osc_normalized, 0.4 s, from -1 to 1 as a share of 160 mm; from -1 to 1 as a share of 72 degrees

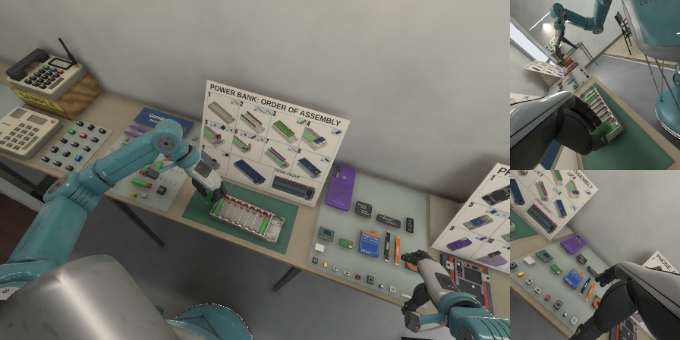R 400 -430 1007, 0 0 -100, 100 0 0, 96, tips 15 -12 123, 21 106 124, 4 106 125. L 469 106 939, -6 1 -100, 4 100 1, 14, tips 16 -33 124, 21 -62 125, 4 -61 125. Base. Camera 202 -95 1620, 50 13 -86, 33 -94 5

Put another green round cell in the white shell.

[0.000, 0.000, 0.000, 0.000, 0.000, 0.000, -1.00, 0.000, 0.000, 0.000, 0.000, 0.000, 0.000, 0.000, 0.000, 0.000, -0.059, -0.618, -0.097, 0.002, 0.015, -0.011, 0.99, 0.000, 0.000, 0.000, 0.000, 0.000, 0.000, 0.000, 0.000, 0.000, 0.000, 0.000, 0.000]
